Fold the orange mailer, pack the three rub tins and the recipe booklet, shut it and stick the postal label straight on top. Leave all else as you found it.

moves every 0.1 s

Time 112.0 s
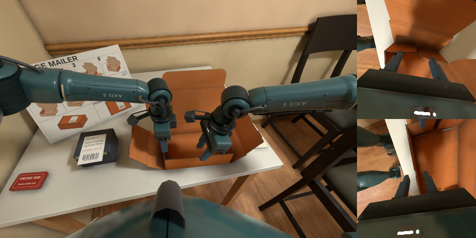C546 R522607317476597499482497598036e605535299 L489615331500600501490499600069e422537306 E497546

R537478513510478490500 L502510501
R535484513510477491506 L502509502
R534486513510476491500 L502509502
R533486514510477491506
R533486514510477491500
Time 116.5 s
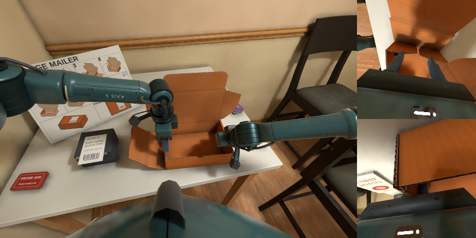C546 R546629343495585552401500490010e612546294 L490615332500600500490500600062e423538307 E497546

hold
hold
hold
R503517502
R503519502
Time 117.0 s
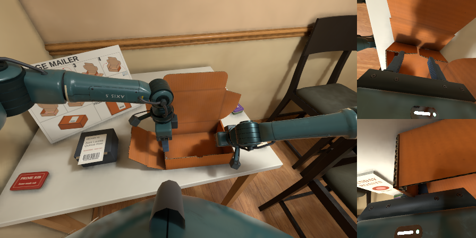C546 R546629343494586551401500490010e612546294 L490615332500600500490500600062e423538307 E497546

hold
hold
R501510502
R500501502502500500496 L500509502499500501497
R500495503503500500508
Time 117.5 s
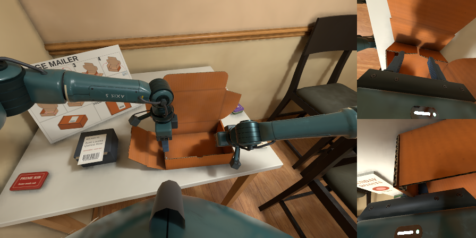C546 R546628342494586550401500490010e612545293 L490615331500600499490501600060e423538307 E497546

R500491503503500500504 L501509502501500500495
R500491503
hold
R500502502 L501509503
R500507502
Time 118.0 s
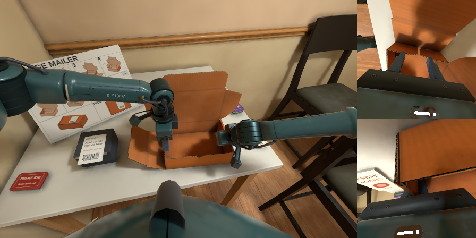C546 R546627342495585552401501490009e612545293 L490615331500600499491501600056e423538307 E497546

R500510501
R500511501
R500514501
R500516501
hold
